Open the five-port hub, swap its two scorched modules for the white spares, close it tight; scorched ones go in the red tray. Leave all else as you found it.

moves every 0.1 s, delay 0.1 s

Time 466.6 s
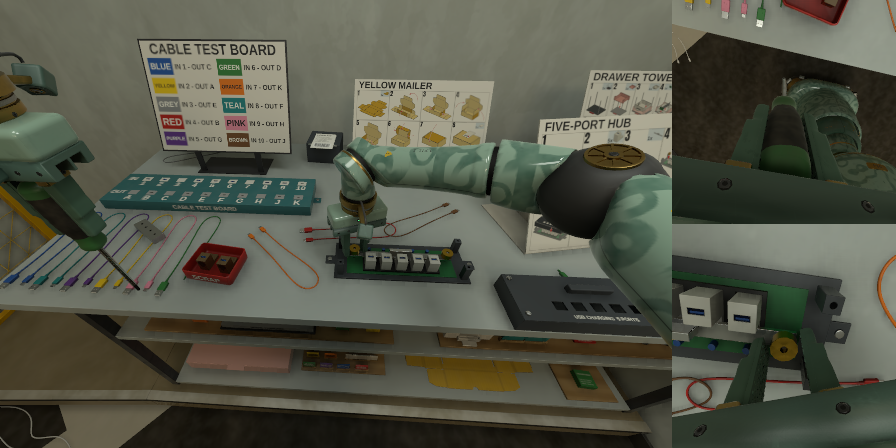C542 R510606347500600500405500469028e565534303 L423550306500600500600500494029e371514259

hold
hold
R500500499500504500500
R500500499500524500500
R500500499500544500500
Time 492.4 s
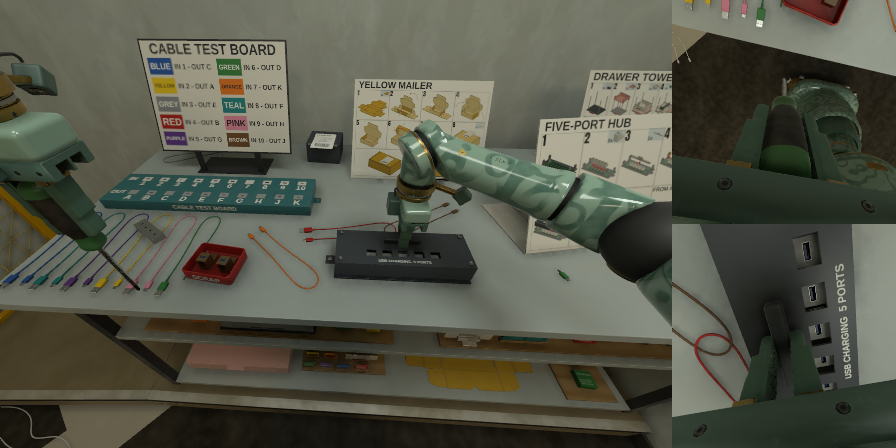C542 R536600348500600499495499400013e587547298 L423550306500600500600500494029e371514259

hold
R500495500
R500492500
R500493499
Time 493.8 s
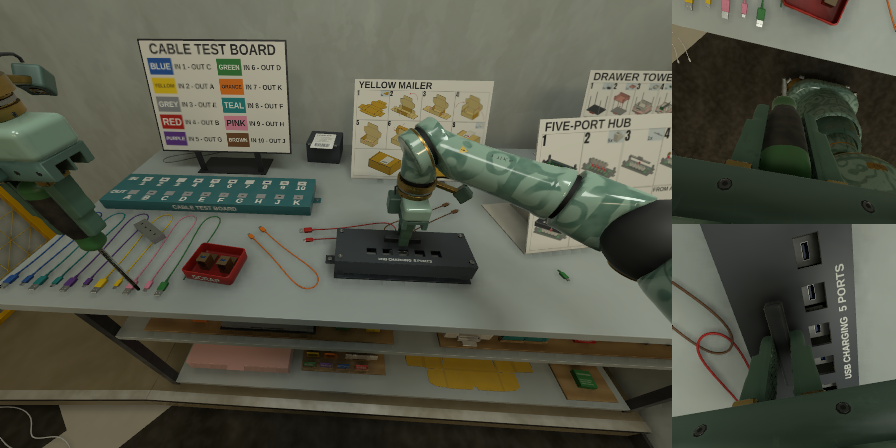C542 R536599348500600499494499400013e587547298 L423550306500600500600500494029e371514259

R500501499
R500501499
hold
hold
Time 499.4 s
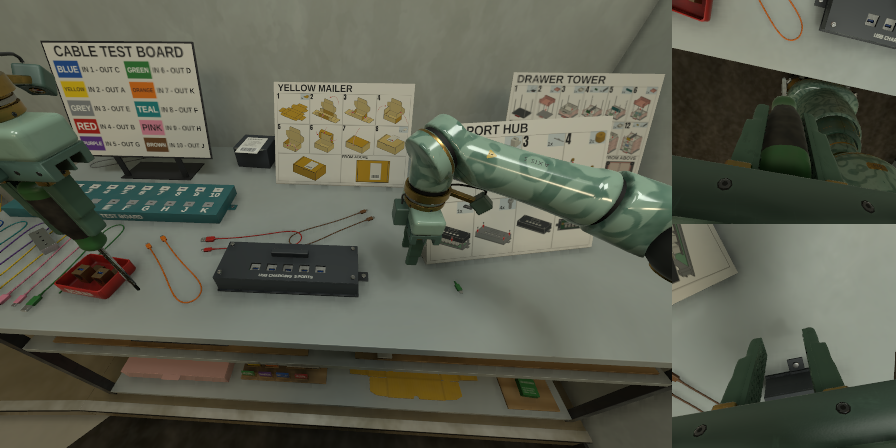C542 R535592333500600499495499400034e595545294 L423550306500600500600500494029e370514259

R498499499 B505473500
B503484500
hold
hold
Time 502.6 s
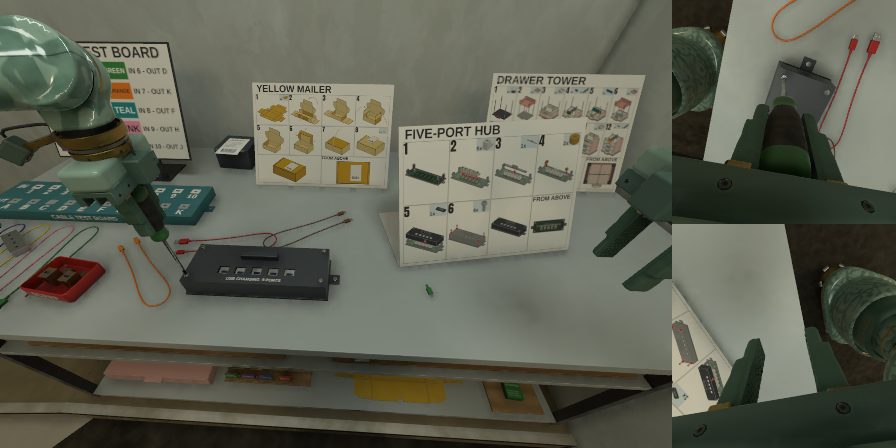C542 R583558298500600500495500400038e633528252 L426568326500600500493500600029e379508271

hold
hold
L499503500499525500500
L500504500499550500500
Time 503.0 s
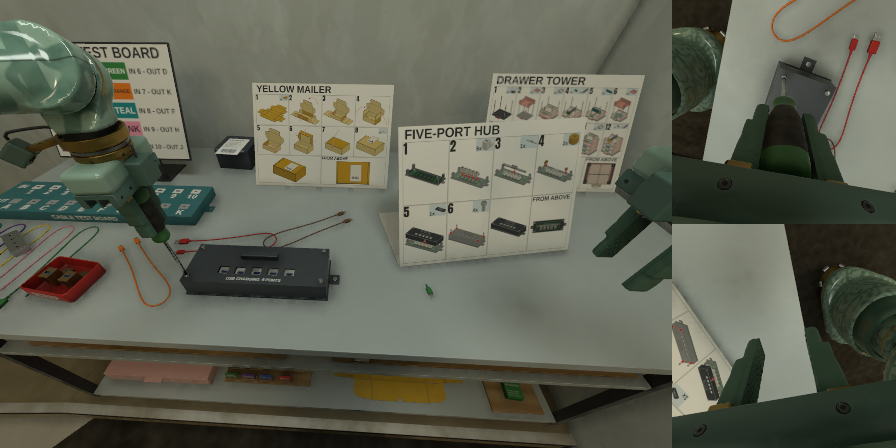C542 R583558298500600500495500400038e633529252 L426568326500600501493499600029e379508271

L499504499500558500500
L499504499500558499500
L499504500499558500500
L500503500499558500500
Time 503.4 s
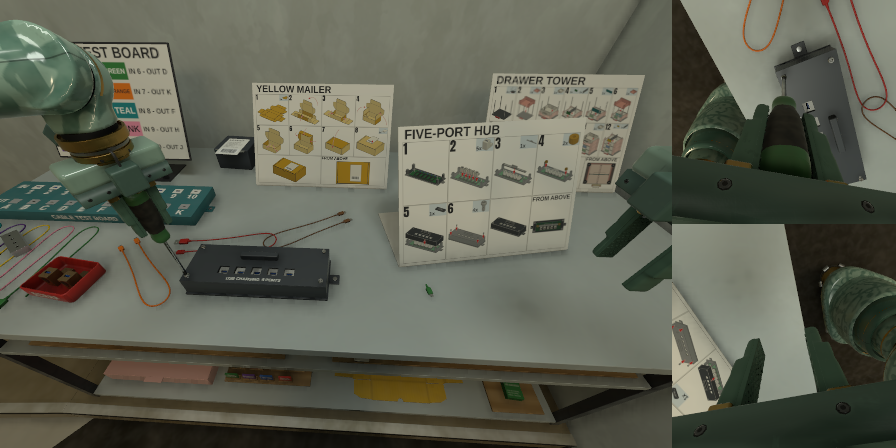C542 R583558298500600500495500400038e633529252 L426568326500600500568500573029e377513272

L500504500500559500500
L499504500500559500500
L499504500500559500500
L499503500500559500500
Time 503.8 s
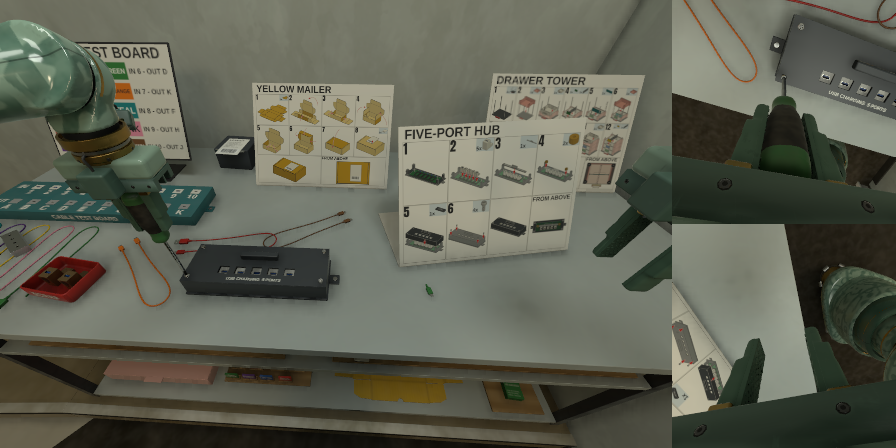C542 R583558298500600500495500400038e633529252 L426568326500600500600500494029e377519274

L500504500500559500500
L500504500500559500500
L500503500500558500500
L500503500500559500500
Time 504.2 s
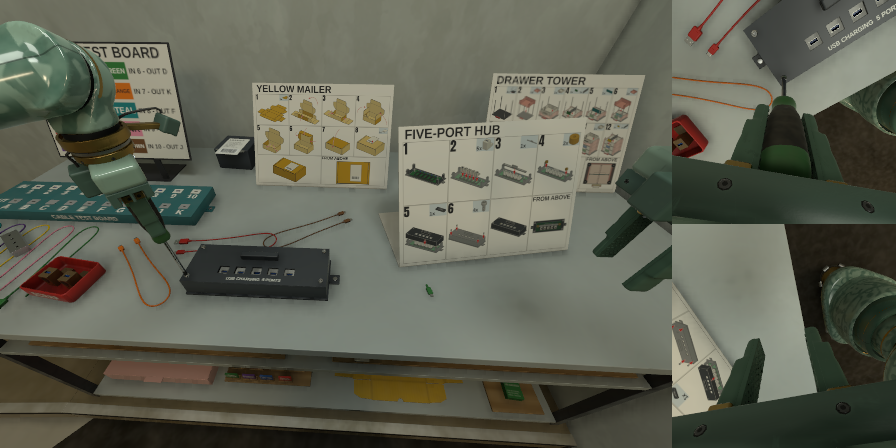C542 R583558298500600500495500400038e633529252 L426568326500600500558500418029e376524275

L499502500500559500500
L499502500500559500500
L499502499500558500500
L500502499500558500500
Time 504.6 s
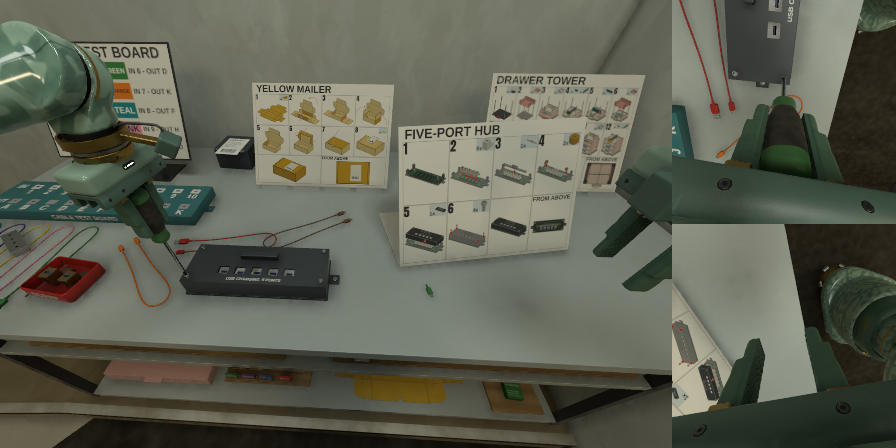C542 R583558298500600500495500400038e633528252 L426568326500600500472500404029e376528276

L500502500499559500500
L500502500499559500500
L499502499500558500500
L499502499500559500500
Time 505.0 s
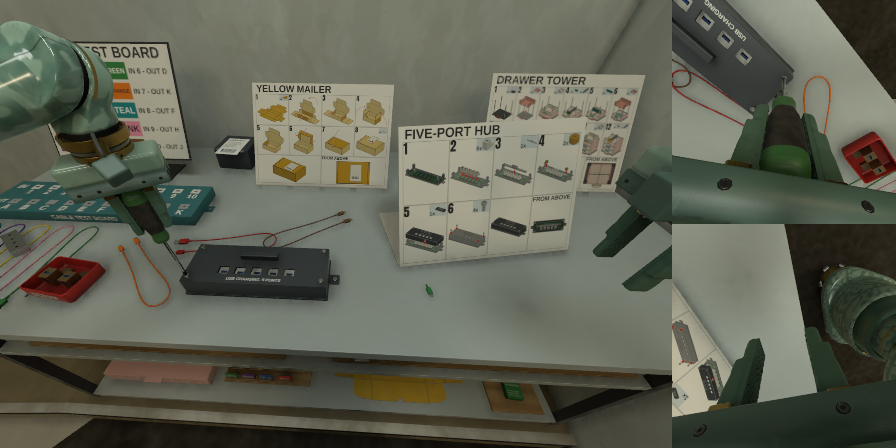C542 R583558297500600500495500400038e633528252 L426568326500600500408500461029e376533277

L499502500499558500500
L499502500499559501500e501505502
L499502500500559501500e500501500
L499502500500559501500e500501500
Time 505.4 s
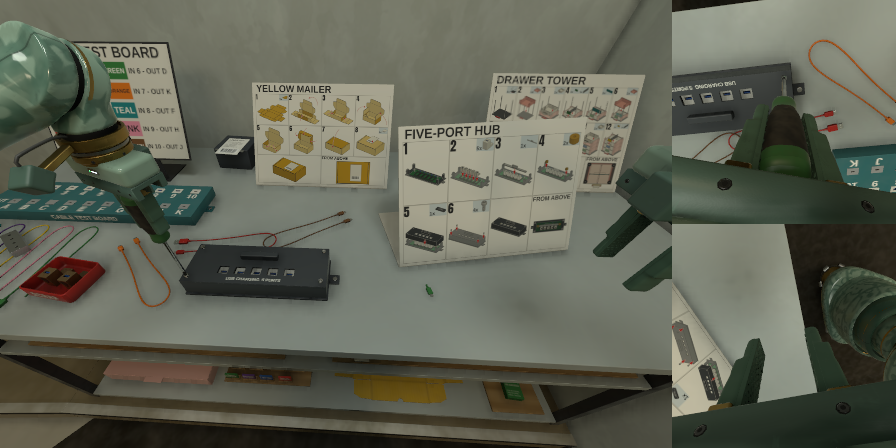C542 R583558297500600500495500400038e633528252 L426568326500600500412500547029e377537278

L499502500500558501500
L499502500499558501500
L499502500499559501500
L499502500500554501500
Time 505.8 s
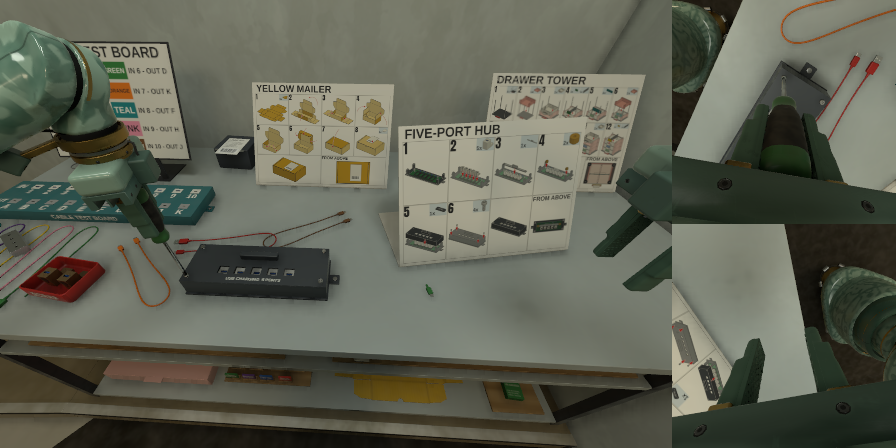C542 R583558297500600500495500400038e633528252 L426568326500600500482500598029e377539278

L499502500501534500500
L499502501501512500500
hold
hold
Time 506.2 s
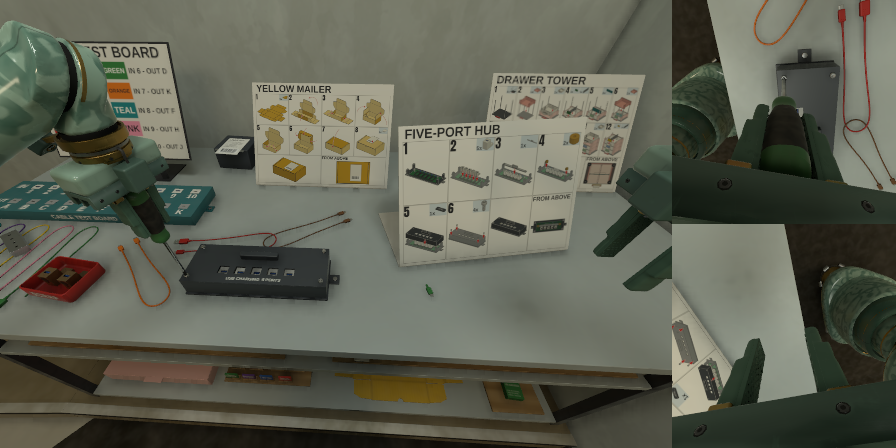C542 R583558297500600500495500400038e633528252 L426568326501600500533500594029e379544280

L500498500
L500494500500497501500
L500493499500477500500
L500496498501456500500
L499499499501448500500
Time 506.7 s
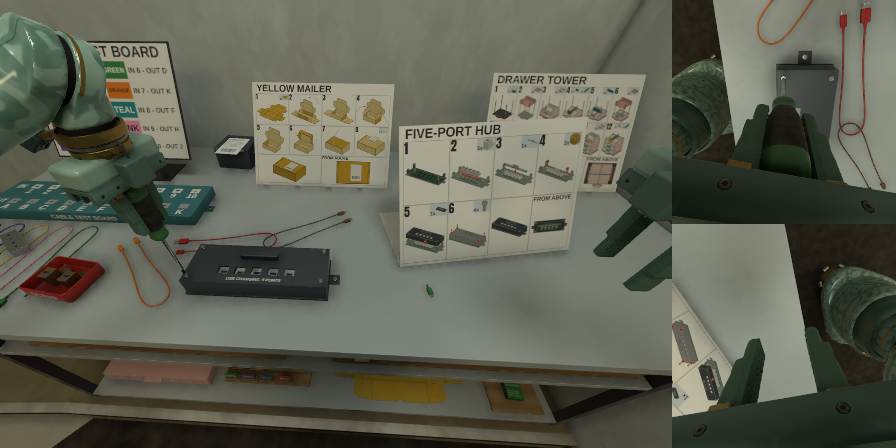C542 R583558297500600500495500400038e633528252 L426567326500600500519500598029e379541279

L499499499501446500500
L500499499501446499500
L501499499501446499500
L500499499500445500500
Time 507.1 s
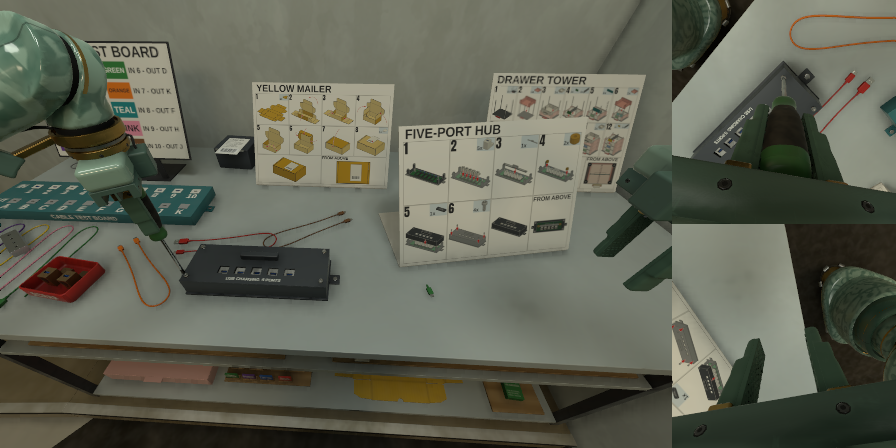C542 R583558297500600500495500400038e633528252 L426567326500600500441500581029e377535277

L500499499500446500500
L501499499501446500500
L501500499501446500500
L500499500500446499500
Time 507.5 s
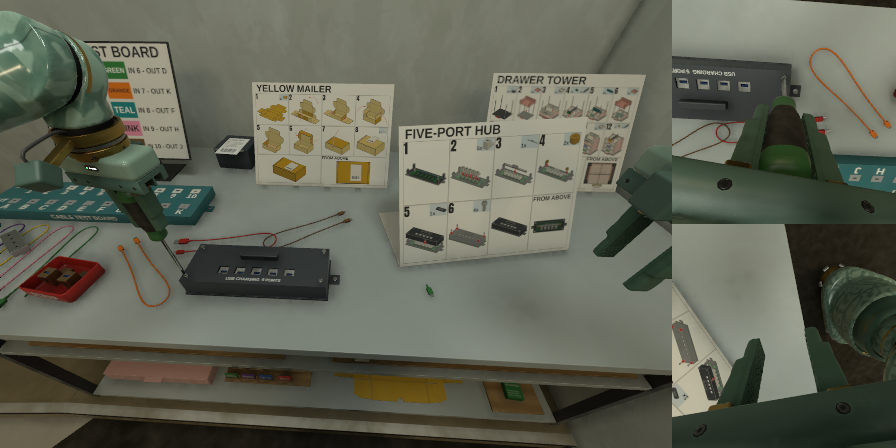C542 R583558297500600500495500400038e633528252 L426567326500600500401500510029e376530276

L500499500500447499500
L501499500500446500500
L501499500500446500500
L500499500501446500500
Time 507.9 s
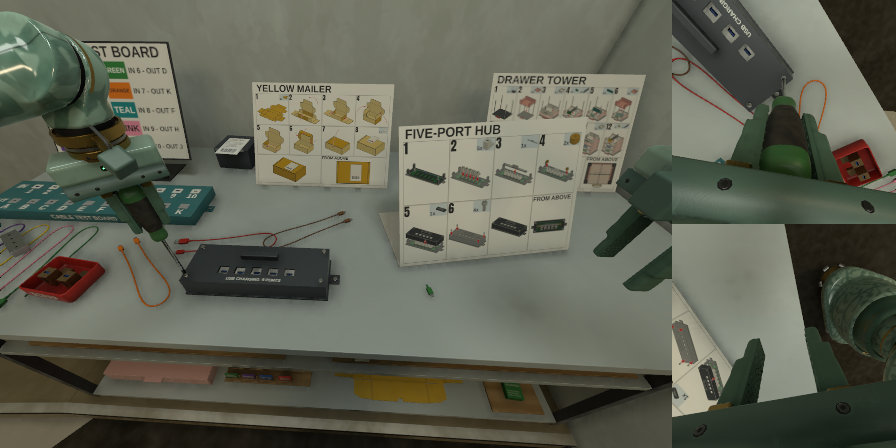C542 R583558297500600500495500400038e633528252 L427567326500600500426500433029e376526275

L500500500500446500500
L500500499500446500500
L500499500500446500500
L500499500500446500500
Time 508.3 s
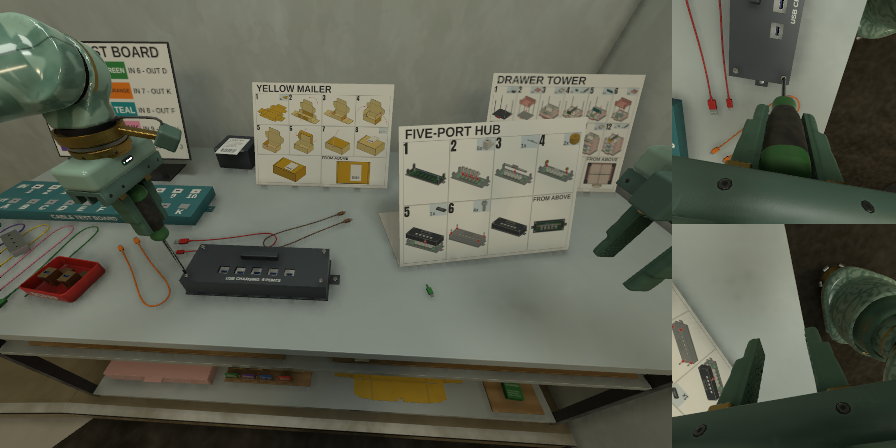C542 R583558297500600500495500400038e633528252 L427567326500600500500500400029e376522274

L500499500500446500500
L500499500501445500500
L499499500501445500500
L499499500500446500500
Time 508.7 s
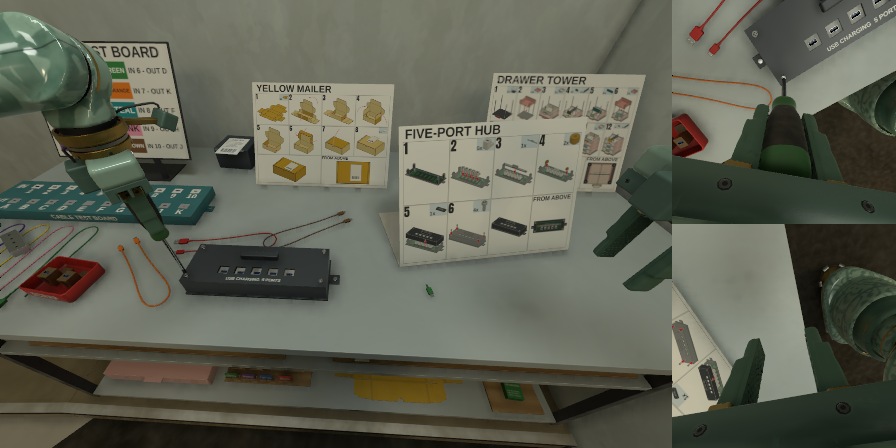C542 R583558297500600500495500400038e633528252 L427567326500600500575500433029e377517273

L500499500500446499500e503486497
L500499500500446499500
L499499499500446500500
L499499499500447500500
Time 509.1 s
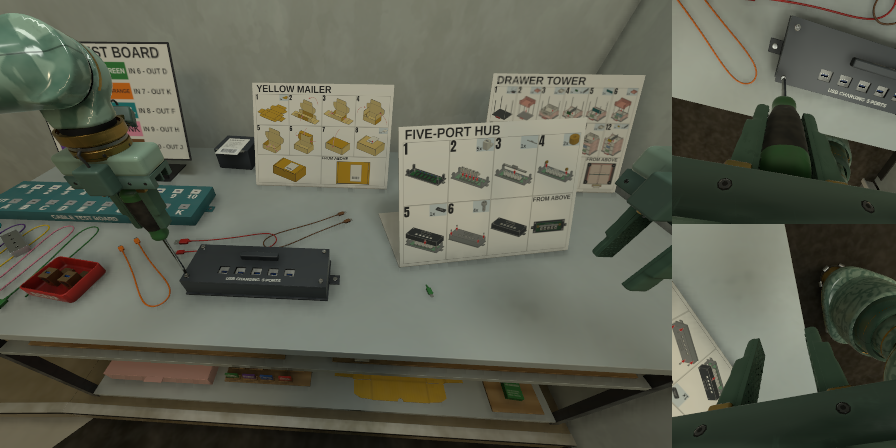C542 R583558298500600500495500400038e633529252 L426567327500600500599500511029e378512272

L500499499501446500500e501495498
L500499499501446500500e500499499
L499500499500449500500
L499499499500469500500
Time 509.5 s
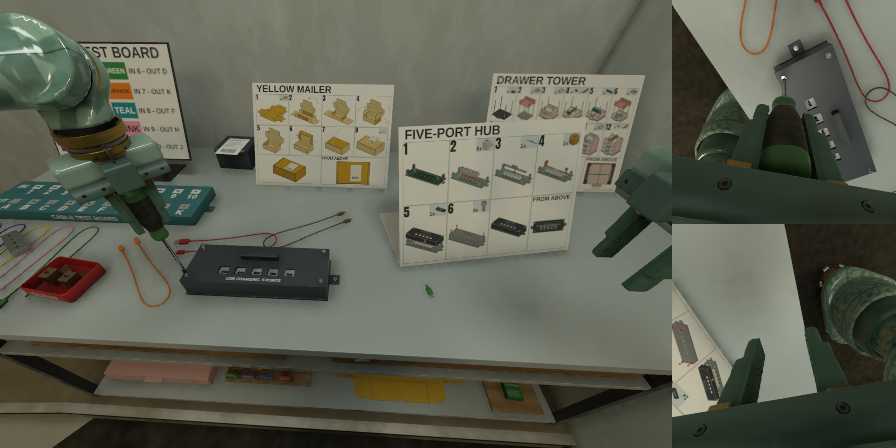C542 R583558298500600500495500400038e633529252 L426567327500600501559500581029e379509271

L500499500500490500500
hold
L500500499500500500500
L500499499
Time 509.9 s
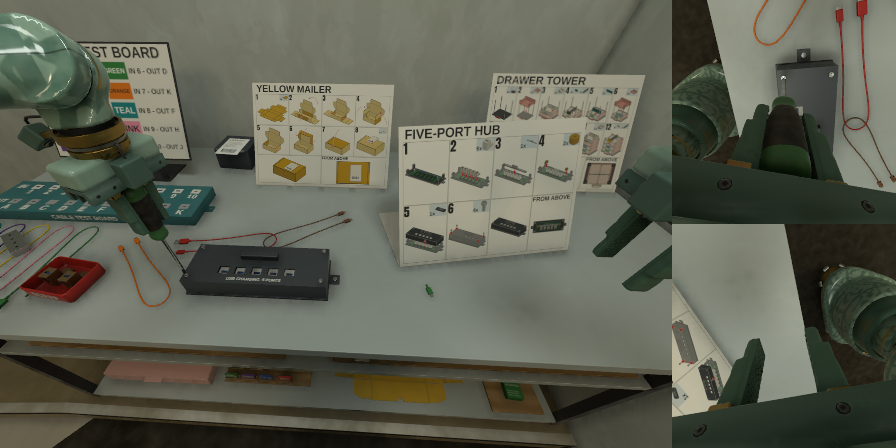C542 R583558298500600500495500400038e633528252 L426567327500600500534500594029e379508271

hold
L500501499
L500503499
L500505499
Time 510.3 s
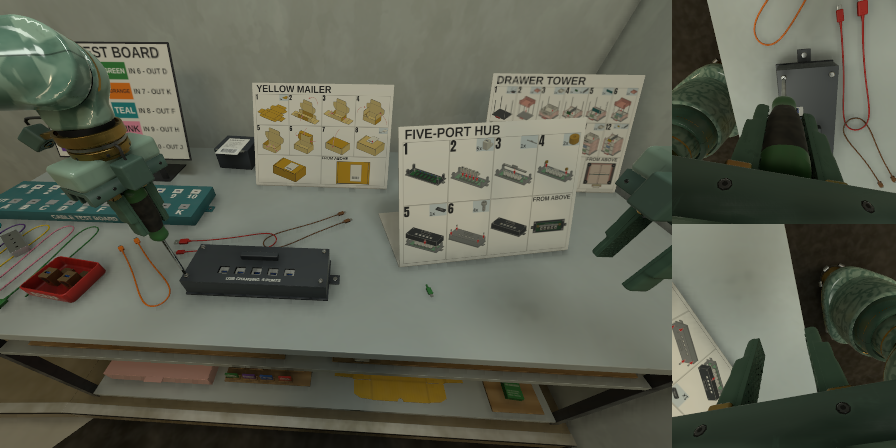C542 R583558298500600500495500400038e633528252 L426567326500600500534500594029e379508270

L501506499500504500500
L500505499500523500500
L500504499499544500500
L500504500499553500500
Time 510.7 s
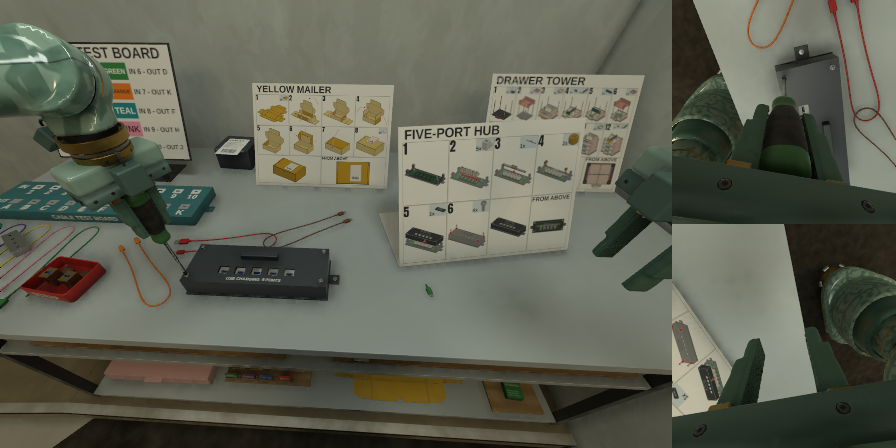C542 R583558298500600500495500400038e633529252 L426569326500600501556499583029e378510271

L500504500499555500500
L500504499500555500500
L500504499500555500500
L500504500499556500500
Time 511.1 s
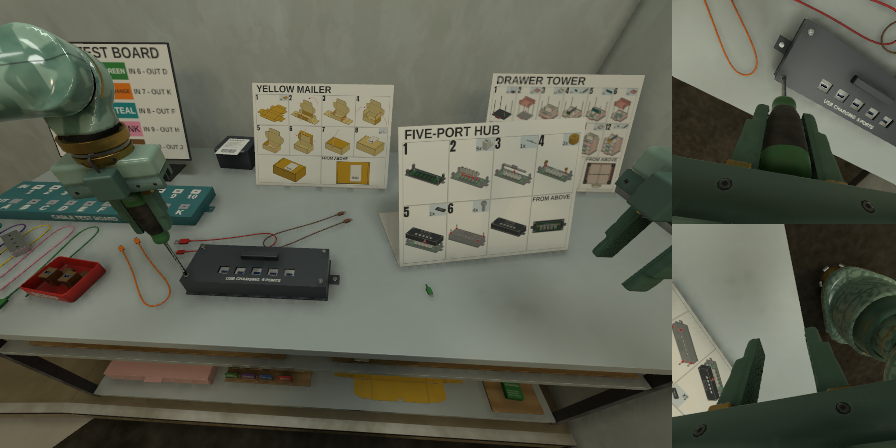C542 R583558298500600500495500400038e633529252 L426569326500600501599500514029e377515272

L500504500499555500500
L500504499499555500500
L500504499500555500500
L500504499499556500500
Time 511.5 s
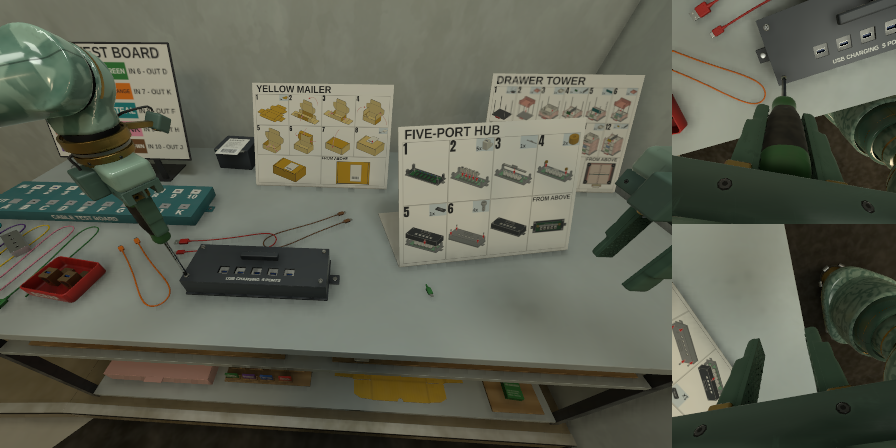C542 R583558298500600500495500400038e633529252 L426569326499600500577501436029e376520274

L500504500499555500500
L500504499499555500500
L500504499499556500500
L500504499499556500500
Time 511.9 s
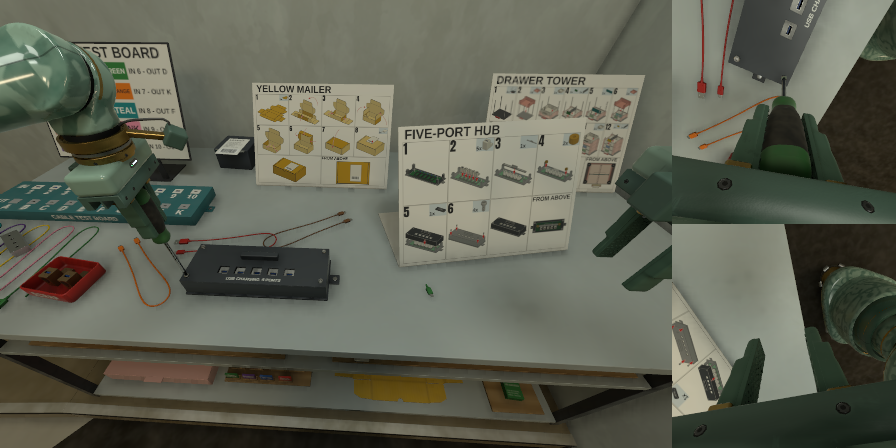C542 R583558298500600500495500400038e633529252 L427569326499600501503501400029e376524275

L500504499499556500500
L500504499499555500500e499510501
L499504499499555500500e499508500
L499504499499555500500
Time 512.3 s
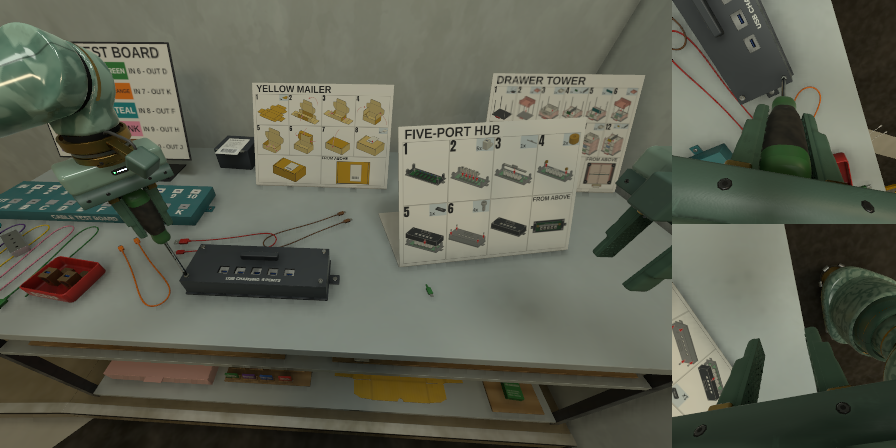C542 R583558298500600500495500400038e633528252 L427569326499600501427500431029e376528276

L500504499499555500500
L500504499499555500500
L500504499498556500500
L500504499499556500500
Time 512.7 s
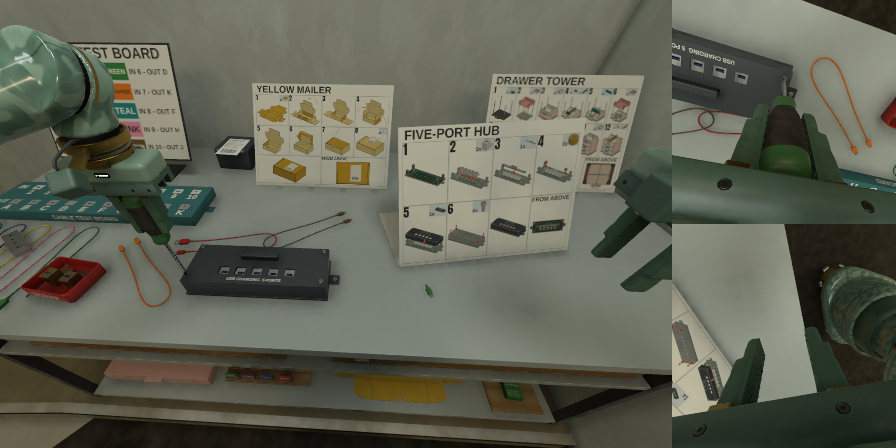C542 R583558298500600500495500400038e633529252 L426569326500600501400500508029e376533276

L500504499499556500500
L500504499499555500500
L500504500498555500500e501509502
L500504500498555500500
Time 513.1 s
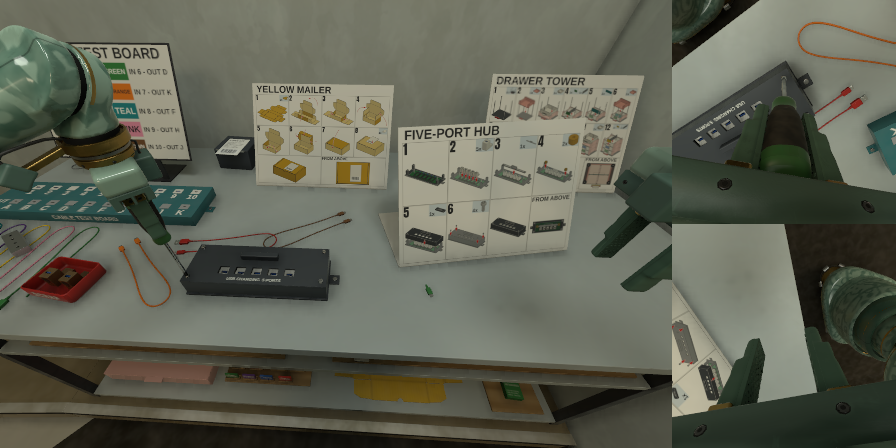C542 R583558298500600500495500400038e633529252 L426569326500600501440499580029e377538278

L500504499499555500500
L500504499499556500500
L500503500499552500500
L500498500499532500500
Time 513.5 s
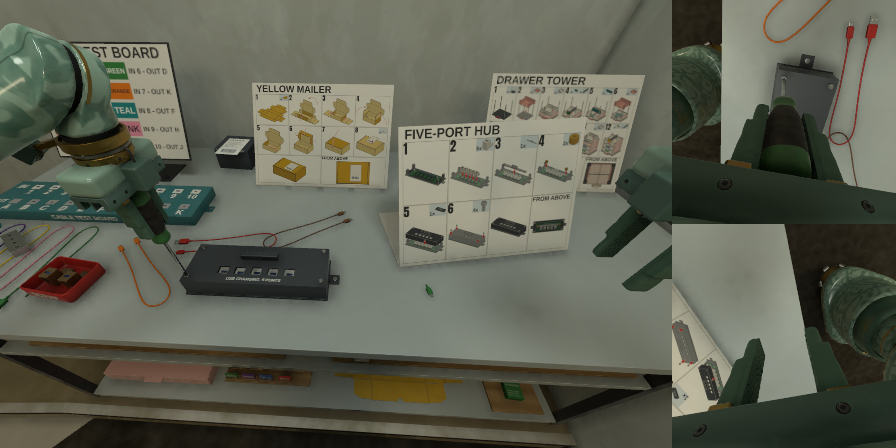C542 R583558298500600500495500400038e633529252 L426569326500600501519499598029e378541279

L500494499500508499500
L500494499500478500500
L500497499500456500500
L500499500501448500500
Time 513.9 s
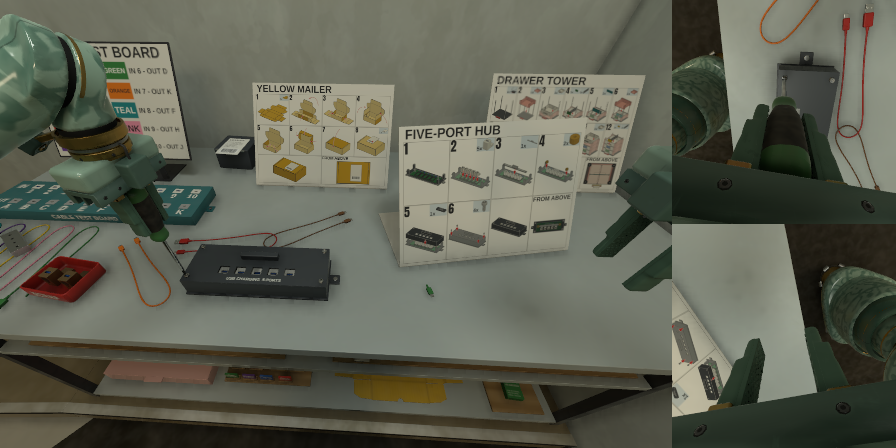C542 R583558298500600500495500400038e633528252 L427567326500600500513500599029e379542280

L500499499501447500500
L500499499501446499500
L500499499501446499500
L500499499500446500500
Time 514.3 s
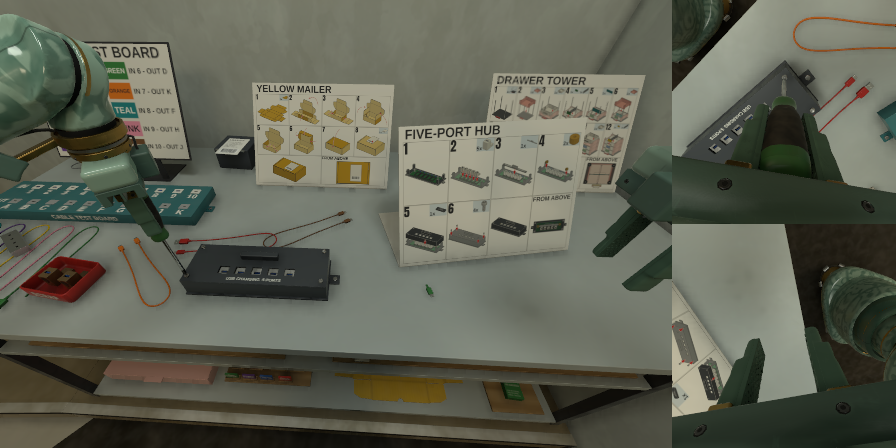C542 R583558298500600500495500400038e633528252 L427567326500600500435500576029e377536278

L500499499500446500500
L500499500501446500500
L500499500501446500500
L500500499500447500500
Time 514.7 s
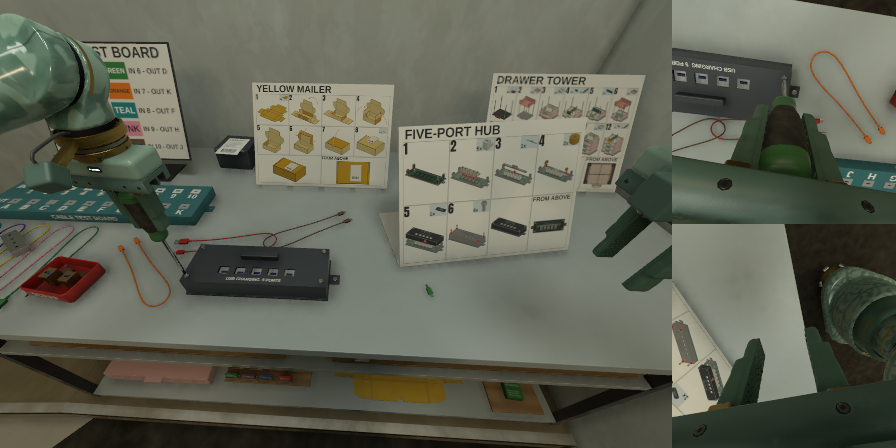C542 R583558298500600500495500400038e633528252 L426567326500600500400500503029e376531276

L500500499500446500500
L500499500501446500500
L500499500501446500500
L500499499500446500500
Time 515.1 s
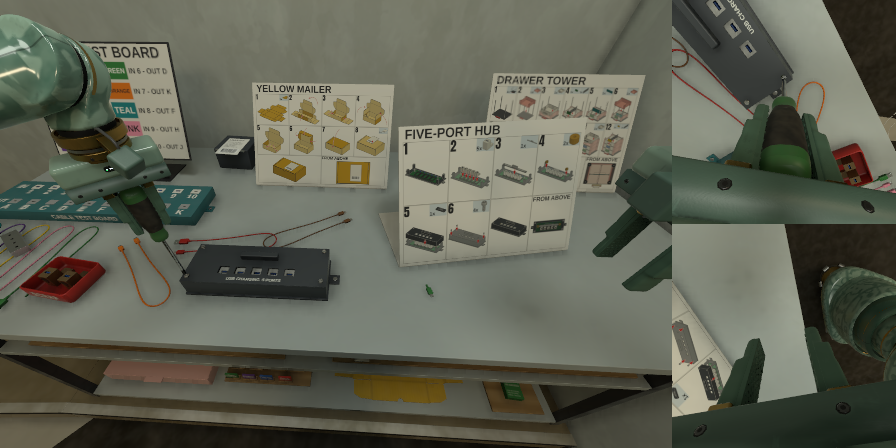C542 R583558298500600500495500400038e633528252 L427567326500600500431500428029e376526275

L500499500500446500500
L500499500500446500500
L500499500501446500500
L500499500501446500500
